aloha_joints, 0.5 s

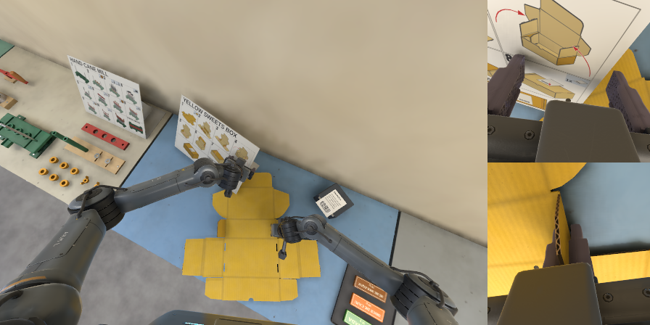R joints 13 36 -64 95 -47 -51 105, 262 -141 24, 3 8 -100, 7 -99 -8, 7. L joints 39 28 -74 95 -31 -57 82, 501 43 172, 52 -14 -84, -39 -92 -9, 94. Torso joints 717. Base. Camera 216 6 944, 36 4 -93, 10 -99 0
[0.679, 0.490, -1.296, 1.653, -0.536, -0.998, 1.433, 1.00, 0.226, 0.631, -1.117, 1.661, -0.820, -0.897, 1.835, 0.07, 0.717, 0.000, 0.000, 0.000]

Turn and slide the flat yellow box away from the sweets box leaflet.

[0.695, 0.452, -1.270, 1.597, -0.613, -0.983, 1.464, 1.00, 0.223, 0.631, -1.115, 1.661, -0.811, -0.899, 1.844, 0.00, 0.717, 0.000, 0.000, 0.000]
